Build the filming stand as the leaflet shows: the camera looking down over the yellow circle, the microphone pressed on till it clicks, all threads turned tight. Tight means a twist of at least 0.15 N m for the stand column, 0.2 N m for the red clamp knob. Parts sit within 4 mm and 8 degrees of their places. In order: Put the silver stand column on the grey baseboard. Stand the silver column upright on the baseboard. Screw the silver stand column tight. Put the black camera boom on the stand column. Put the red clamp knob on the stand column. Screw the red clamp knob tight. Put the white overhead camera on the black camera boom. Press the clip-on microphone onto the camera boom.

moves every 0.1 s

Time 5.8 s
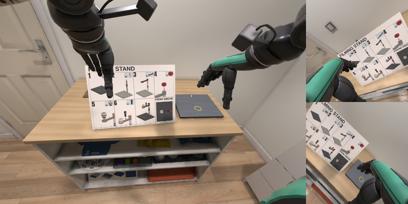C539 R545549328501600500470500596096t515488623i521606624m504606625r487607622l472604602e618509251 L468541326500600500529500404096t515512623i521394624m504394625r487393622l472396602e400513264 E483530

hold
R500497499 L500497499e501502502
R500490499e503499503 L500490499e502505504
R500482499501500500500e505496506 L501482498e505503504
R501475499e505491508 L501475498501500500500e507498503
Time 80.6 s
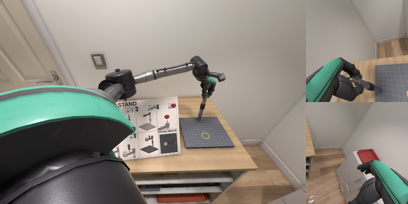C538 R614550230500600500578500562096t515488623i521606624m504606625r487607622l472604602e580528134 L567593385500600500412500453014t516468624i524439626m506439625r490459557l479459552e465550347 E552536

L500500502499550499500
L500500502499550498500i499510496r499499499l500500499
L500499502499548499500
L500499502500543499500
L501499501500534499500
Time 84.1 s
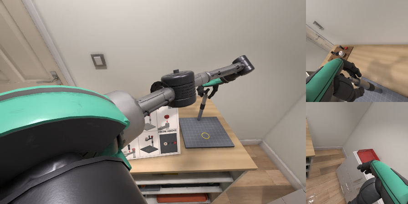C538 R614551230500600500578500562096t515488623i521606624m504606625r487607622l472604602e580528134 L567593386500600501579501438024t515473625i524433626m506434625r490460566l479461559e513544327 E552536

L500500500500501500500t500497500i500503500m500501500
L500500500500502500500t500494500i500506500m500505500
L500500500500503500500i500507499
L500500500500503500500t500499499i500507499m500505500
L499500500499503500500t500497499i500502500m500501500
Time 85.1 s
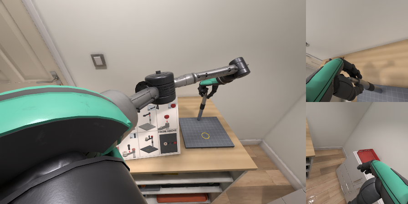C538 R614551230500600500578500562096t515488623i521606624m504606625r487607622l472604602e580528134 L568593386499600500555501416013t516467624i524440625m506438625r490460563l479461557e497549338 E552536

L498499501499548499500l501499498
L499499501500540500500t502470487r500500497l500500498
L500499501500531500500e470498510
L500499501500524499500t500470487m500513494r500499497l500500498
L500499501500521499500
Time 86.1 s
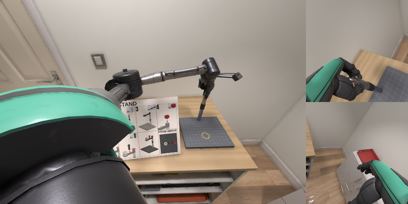C538 R614550230500600500578500562096t515488623i521606624m504606625r487607622l472604602e580528134 L567593386500600500451500413012t519467624i524440625m505440625r490459557l478459552e471550347 E552536

L500499501499520499500
L500499501500519499500
L501499501500515499500t494470487m500511495r500499499
L501499501500510499500e496496501
L501499500500508500500t491470487i497516494m500510495
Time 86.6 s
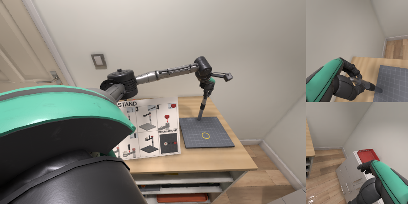C538 R614550230500600500578500562096t515488623i521606624m504606625r487607622l472604602e580528134 L567593386501600500429500429012t521467624i524440625m506441624r490457556l478458551e467550347 E552536

L501499500500507500500
L501499500500507500500
L501499500500507499500t490470487
L501499500500508499500
L500500500500498500500t488470486
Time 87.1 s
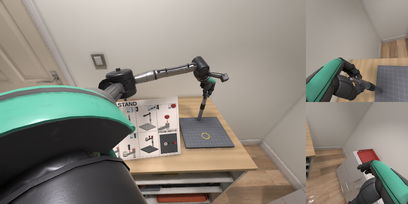C538 R614551230500600500578500562096t515488623i521606624m504606625r487607622l472604602e580528134 L567594386501600501422501438012t521467624i523439626m505441625r490457556l478458551e466549347 E552536

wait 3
Lt488471486
Lt495483494i499510497m500507497
L500499500t498497499i500502499m500501499
L500498500t500501500i500499500m500499500
L500496501t499501500i499498500m500498500
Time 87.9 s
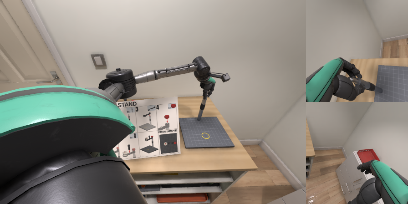C538 R614551230500600500578500562096t515488623i521606624m504606625r487607622l472604602e580528134 L567593386500600501425501434015t521468625i524438626m505439625r490457556l478458551e466549347 E552536

L500492500t499501500i499498500m500498500
L500483500t499501500i500498500m500497500
L500475500t498506499i500494499m500493500r500501502l500501502
L500469500t496510499i501491499m501491500r500501503l500501503
L500467500t496508500i501493500r500502507l501503504
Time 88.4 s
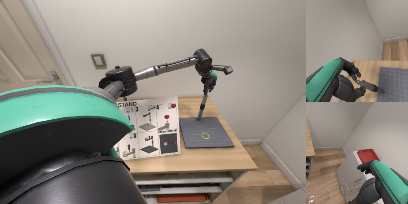C538 R614551230500600500578500562096t515488623i521606624m504606625r487607622l472604602e580528134 L567584386500600501424501435028t518475624i523432625m505432625r490458558l478459553e466547347 E552536

L499466501t497504500l501501505
L491471505500498501500m500498500r500500503
L473476514500493500500r500500502l500500503
L455486522500489500500r500500502e467491501
L442500525499490500500r500500502l500500502
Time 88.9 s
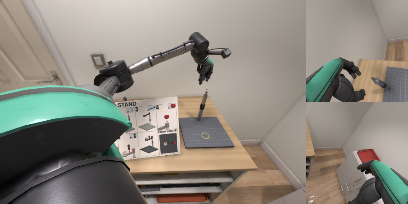C538 R614551230500600500578500562096t515488623i521606624m504606625r487607622l472604602e580528134 L558571391500600501430501429036t516479624i524428625m506427625r490460564l478461558e460542348 E552536

L438514523499493500500r500500502
L438525521500495500500
L439530519500497501500
L440532517500498501500
L440533517500498500500
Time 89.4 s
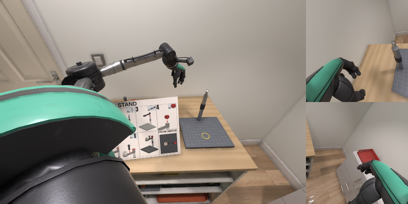C538 R614551230500600500578500562096t515488623i521606624m504606625r487607622l472604602e580528134 L527583401500600501436500423036t515479624i524428625m506427625r490460566l478461559e435541343 E552536

L440533517500498500500
L440532517499498500500
L440532518
L439532518500498500500
L439531517500497500500
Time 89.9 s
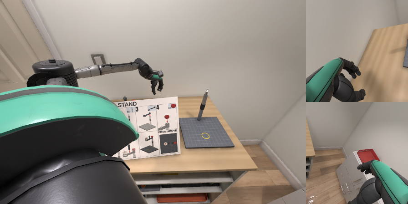C538 R614551230500600500578500562096t515488623i521606624m504606625r487607622l472604602e580528134 L496600410500600500439500421036t515479624i524428625m506427625r490460566l478461559e420535335 E552536

L437527515500494500500
L435522512500490500500
L432516509500487501500e483491485
L431511506500484501500
L431509505500482500500
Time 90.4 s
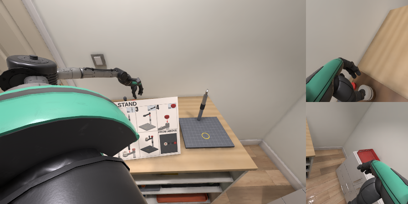C538 R614551230500600500578500562096t515488623i521606624m504606625r487607622l472604602e580529134 L463610416500600500454500411036t515479624i524428625m506427625r490460566l478461559e412530327 E552536

L430509505500481500500
L430509506500482500500
L430509505500482500500
L431509505500482501500
L435510505500483501500
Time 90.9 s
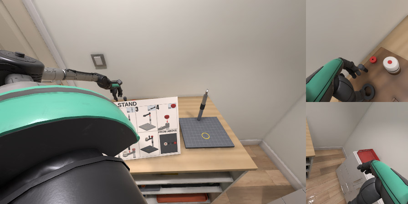C538 R614551230500600500578500562096t515488623i521606624m504606625r487607622l472604602e580529134 L431615418500600500482500402036t515479624i524428625m506427625r490460566l478461559e407527322 E552536

L443513505500485500500
L457520503500489500500
L473524502500493501500
L488524501
L497519501
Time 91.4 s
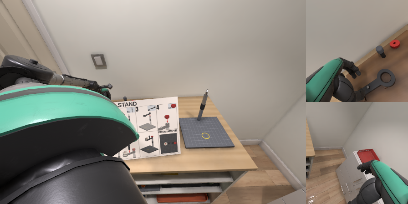C538 R614551230500600500578500562096t515488623i521606624m504606625r487607622l472604602e580529134 L408625420500600499502499400036t515479624i524428625m506427625r490460566l478461559e409531325 E552536

L500510500
hold
hold
hold
L500508499500499500500
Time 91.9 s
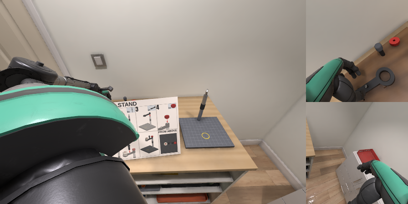C538 R614551230500600500578500562096t515488623i521606624m504606625r487607622l472604602e580529134 L408628420499600499502499400036t515479624i524428625m506427625r490460566l478461559e410533326 E552536

L500516497501499499500
L501522497501499499500
L500522498
L501520498500499500500
L500515499
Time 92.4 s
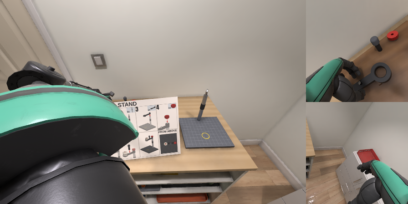C538 R614551230500600500578500562096t515488623i521606624m504606625r487607622l472604602e580529134 L408637419500600500504500400036t515479624i524428625m506427625r490460566l478461559e413537329 E552536

L500508500
hold
L500500500
hold
hold
Lt500496500i500505500m500504500
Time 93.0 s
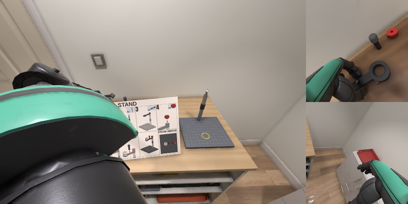C538 R614551230500600500578500562096t515488623i521606624m504606625r487607622l472604602e580529134 L408639419500600500504500400036t515479624i524428625m506427625r490460566l478461559e414538330 E552536

L500500500
Lt500496500i500506500m500504500
Lt499497500i500506500m500504500
Lt499497500i500506500m500504500
Lt500497500i500506500m500504500
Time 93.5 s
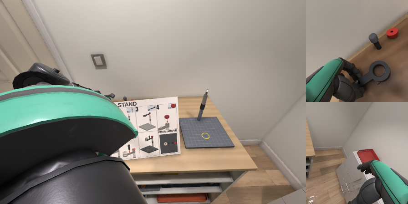C538 R614551230500600500578500562096t515488623i521606624m504606625r487607622l472604602e580529134 L408640419500600500504500400022t515473624i524438626m506435625r490460566l478461559e414538330 E552536

Lt500496500i500506500m500504500
Lt500501500i500501499m500504500
Li499500499m500504500
Lm500504500
Lt500497500i499501500m501500500
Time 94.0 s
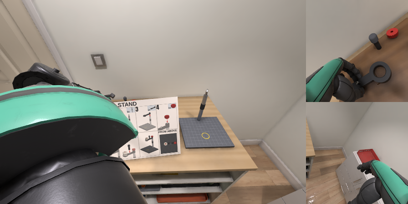C538 R614551230500600500578500562096t515488623i521606624m504606625r487607622l472604602e580529134 L408640419500600500504500400021t515475624i524439625m506439625r490460566l478461559e414538330 E552536

Lt501489498i499505499m500502499r500500499l501500499
Lt502481495i499508498m500506497r500500497l501500497
Lt502478493i499510496m499509495
L500493500i499511496r500500497l501500497
L500482500i498512496m499510496r500500497
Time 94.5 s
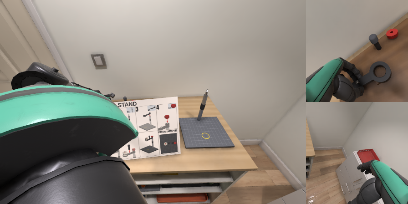C538 R614551230500600500578500562096t515488623i521606624m504606625r487607622l472604602e580529134 L409639419500600500504500400017t515471624i524440625m506439624r490460563l479460556e413537329 E552536

L506469500500501500500t502479493l500500498
L518459500500503500500r500500497l500500498
L532455501500504500500
L543457501500506500500r500499497l500499498
L550461501500507500500
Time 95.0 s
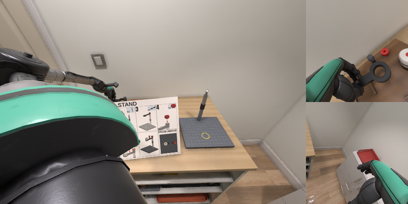C538 R614551230501600500578500562096t515488623i521606624m504606625r487607622l472604602e580529134 L422618419500600500497500400017t515471624i523440625m506439625r490459558l479460553e409527324 E552536

L552463501500507500500
L552464500500507500500r499499498l500499498
L551464500499507499500e499498498
L553467497499509499500e500503501
L555471494500511499500r500498499
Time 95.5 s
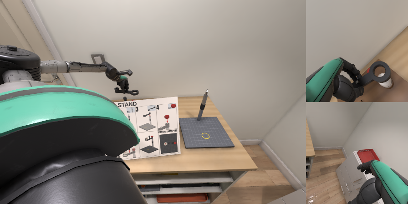C538 R614551230500600500578500562096t515488623i521606624m504606625r487607622l472604602e580529134 L449601419500600500484500401017t515471624i523440625m506439625r490458556l478459551e408524323 E552536

L557477489500513500500
L557482484499515500500
L558486481499516500500
L558487480500516499500
L558487481500516499500
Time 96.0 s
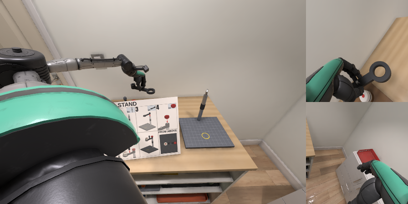C538 R614551230500600500578500562096t515488623i521606624m504606625r487607622l472604602e580529134 L478592410500600500459500409017t515471624i523440625m506439625r490457555l478459551e411526326 E552536

L558487481500517500500
L559488480499517500500
L558488480499517500500
L558487480499516499500
L558487481500516499500
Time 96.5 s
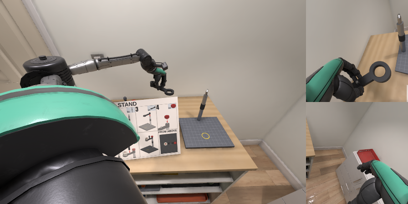C538 R614551230500600500578500562096t515488623i521606624m504606625r487607622l472604602e580529134 L507586400500600500434500425017t515471624i523440625m506439625r490457555l478459551e419533334 E552536

L558487481500516499500
L558487480500517500500
L558487480500517500500
L558487480500516499500e542516517
Re499498500 L558487481500516499500e546512515
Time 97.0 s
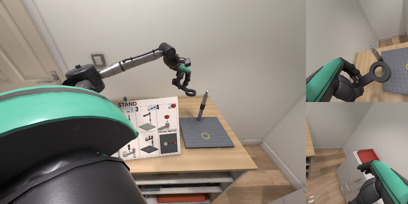C538 R614551230501600500578500562096t515488623i521606624m504606625r487607622l472604602e580529134 L534580391500600499417500444017t515471624i523440625m506439625r490457555l478459551e437543343 E552536

L558487480500516499500e547510512
L557488479500517500500
L555490478500517500500
L549494476500517499500
L538501474500517499500
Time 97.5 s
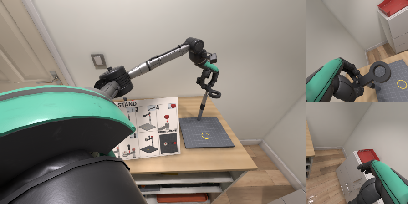C538 R614551230500600500578500562096t515488623i521606624m504606625r487607622l472604602e580528134 L564575379500600499403500474017t515471624i523440625m506439625r490457555l478459551e461548347 E552536

L524506475500515499500
L514507478500512499500
L507505485501508499500
L502503493500504500500
L500501498
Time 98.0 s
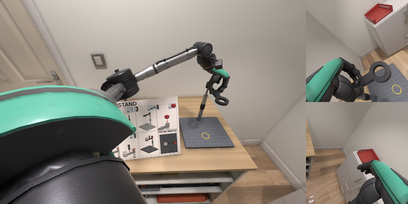C538 R614551230500600500578500562096t515488623i521606624m504606625r487607622l472604602e580528134 L569577371501600499401501490017t515471624i523440625m506439625r490457555l478459551e467550347 E552536

hold
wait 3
L499499501
hold
hold
hold
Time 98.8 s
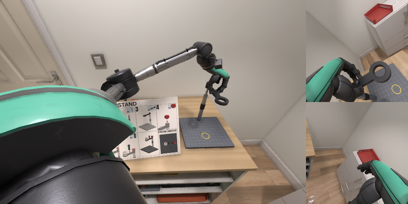C538 R614551230500600500578500562096t515488623i521606624m504606625r487607622l472604602e580528134 L569577371501600499401500490017t515471624i523440625m506439625r490457555l478459551e467550347 E552536

L500501501498499499500
L500504501496499498500
L499509501497499499500
L499511500t501480494
L500512500
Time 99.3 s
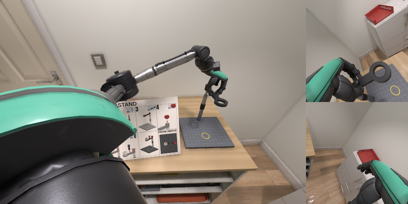C538 R614551230500600500578500562096t515488623i521606624m504606625r487607622l472604602e580528134 L569581372502600496401501488017t514471624i523440625m506439625r490457555l478459551e466551347 E552536

L500513500
L500513500
L500513500
L500514500
L500513500e498501500
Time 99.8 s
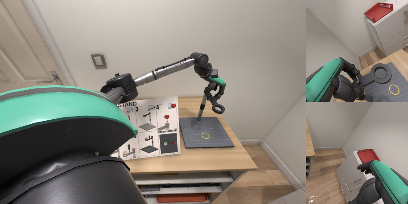C538 R614551230500600500578500562096t515488623i521606624m504606625r487607622l472604602e580528134 L569587372502600496401501488017t515472624i523440625m506440624r490457555l478459551e466554346 E552536

L500508501
hold
hold
hold
L500500502496499500500
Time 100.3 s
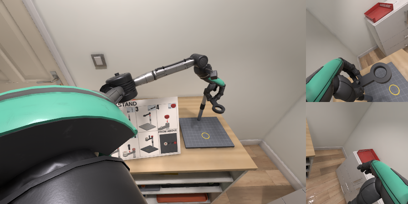C538 R614551230500600500578500562096t515488623i521606624m504606625r487607622l472604602e580528134 L570588372502600496401502488017t515472624i523441625m506440625r490457555l478459551e465553347 E552536

L500497502493497499500
L500499502
L500501501498499500500
L500503500
hold
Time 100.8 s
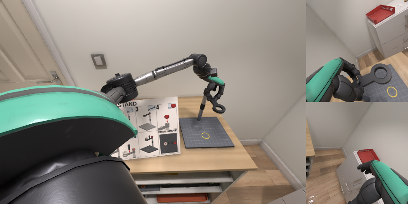C538 R614551230500600500578500562096t515488623i521606624m504606625r487607622l472604602e580528134 L570588372503599490401502486017t514472624i523441625m506440625r490457555l478459551e466553346 E552536

hold
L500502501
hold
hold
Lt502483496i499509497m500506498
L499501501t500494499i500503499m500502499
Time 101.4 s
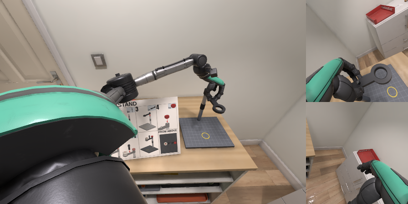C538 R614551230500600500578500562096t515488623i521606624m504606625r487607622l472604602e580528134 L570588372503599490401502486017t515473625i524441625m506440625r490457555l478459551e466554346 E552536

L499499501t500501500i500499500m500499500
L500496500i499498500m500499500
L500488500t500501500i499498500m500498500
L500478500t500502500i500498500m500498500
L500469500t500505500i500493500m500494500r500501501l500501501
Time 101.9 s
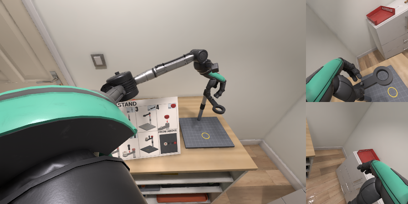C538 R614551230500600500578500562096t515488623i521606624m504606625r487607622l472604602e580528134 L569582372503599490401501486023t514475625i523438625m506437625r490457555l478459551e466552346 E552536

L500466499t500509499i500487500m500488500r500501502
L499466500t501509500i500487500m500487500r500502506l500501504
L496469503500498500500t501505500r500501504
L482474514502493501500r500503504l501501506
L465479527503487501500r500501505
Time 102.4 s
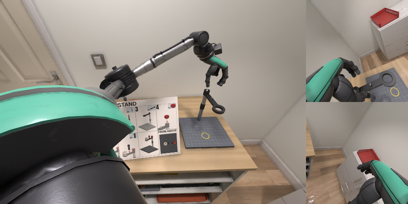C538 R614551230500600500578500562096t515488623i521606624m504606625r487607622l472604602e580528134 L565567375503600492402501479046t515484624i523423625m506423625r490460562l478461557e466547347 E552536

L452483536504483502500l501501504e463487501
L446487539505481502500r500499503
L444490540506477503500
L444496538506473505500
L445501534507468507500
